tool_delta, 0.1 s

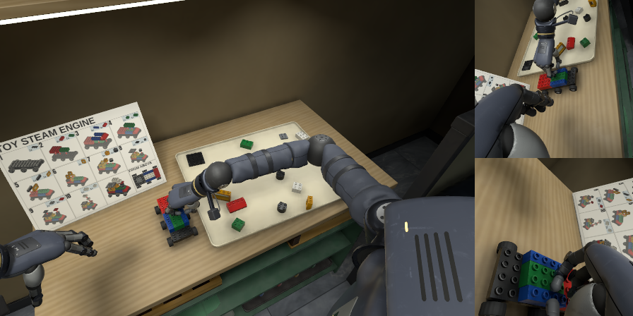R -159 763 517, -10 98 17, -99 -8 -14, 3, tips 16 32 107, 20 56 108, 7 44 63, -10 43 56, -22 42 51. L -325 563 238, 0 100 0, -53 0 -85, 96, tips 15 12 123, 21 -106 124, 4 -106 125, -13 -107 122, -28 -104 102. Base. Camera 818, 1 71 71, 100 -2 0

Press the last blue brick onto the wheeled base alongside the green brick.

R498500493499501500499t501502500i499503501m500500506r500498505l500498505 L500500500 B500500500
